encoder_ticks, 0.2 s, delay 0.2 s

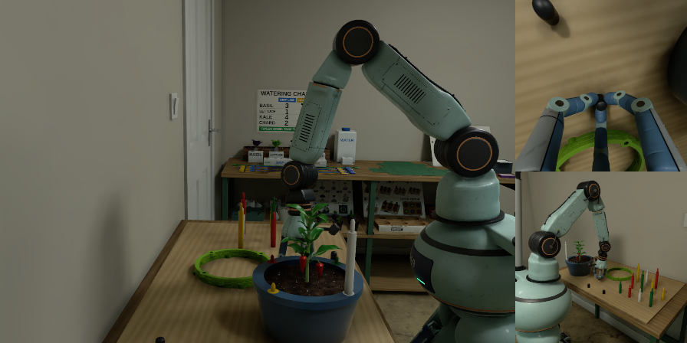R joints 3 35 123 36 20 -82, 370 26 794, -2 19 -98, 72 69 12, 12, tips 0 -13 145, 12 7 145, -13 7 146. Torso joints 271. Base. Camera 458 1079 1257, 2 -98 -19, -100 -3 2
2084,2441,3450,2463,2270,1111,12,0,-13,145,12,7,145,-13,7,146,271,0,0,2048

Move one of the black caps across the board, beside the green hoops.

2084,2452,3447,2477,2264,1096,0,-1,-2,140,-1,1,139,2,-3,136,271,0,0,2048
